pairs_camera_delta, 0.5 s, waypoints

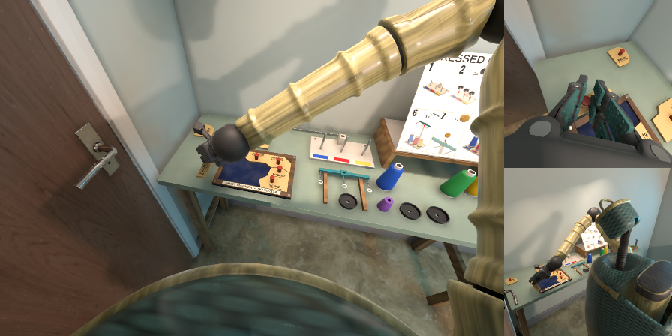R -151 -50 658, -46 2 89, 79 -46 42, 14. Camera 1360, 0 -67 -74

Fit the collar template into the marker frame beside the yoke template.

position x=+35 y=+9 z=-7 rotation rx=+1.0 ry=+21.2 rz=+24.0 grip=-7
